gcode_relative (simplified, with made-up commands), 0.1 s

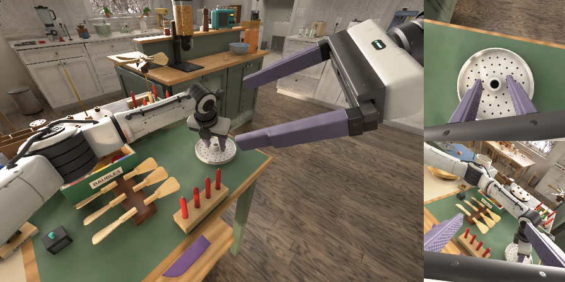R 409 -29 321, 21 85 -49, 97 -10 24, 128. L 670 39 24, 39 -13 -91, -31 -95 0, 50. Base. Head 5 38. Camera 156 8 449, 79 7 -61, 9 -100 0

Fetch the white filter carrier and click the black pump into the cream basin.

T2 G91 G1 X0.0 Y0.1 Z-0.4 A0.5 B0.0 C0.0 S10.2
